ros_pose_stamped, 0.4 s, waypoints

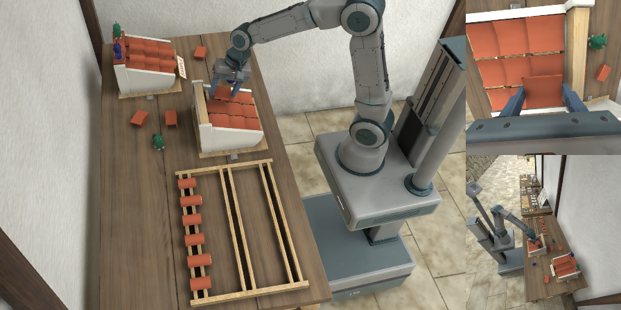R 473 -256 145, 31 -1 -95, 95 -5 31, 65. Base. Camera 690 795 1169, -14 -60 -79, -97 23 1
pose: {position: {x: 0.4733, y: -0.2558, z: 0.1455}, orientation: {x: 0.717, y: 0.680, z: 0.108, w: 0.112}}
gripper: {position: 0.0650}
base: {forward: 0.0000, left: 0.0000, turn_left: 0.000}

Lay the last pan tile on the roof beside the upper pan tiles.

pose: {position: {x: 0.4812, y: -0.2919, z: 0.1303}, orientation: {x: 0.716, y: 0.679, z: 0.113, w: 0.119}}
gripper: {position: 0.0538}
base: {forward: 0.0002, left: 0.0000, turn_left: 0.000}
